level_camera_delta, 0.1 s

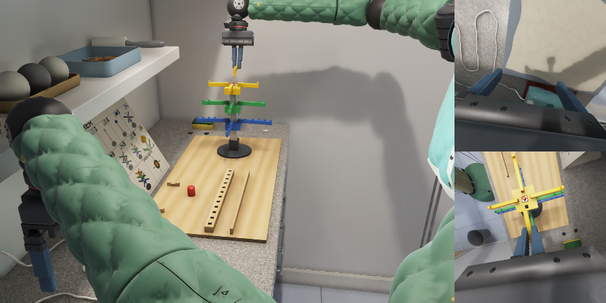R 29 318 1523, -6 96 -28, -98 0 21, 7. L -251 398 524, 0 100 0, -14 0 -99, 110. Base. Camera 642, -1 40 92, 100 2 0

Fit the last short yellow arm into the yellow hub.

R500514510501495501493 L500500500500500500500 B500500500
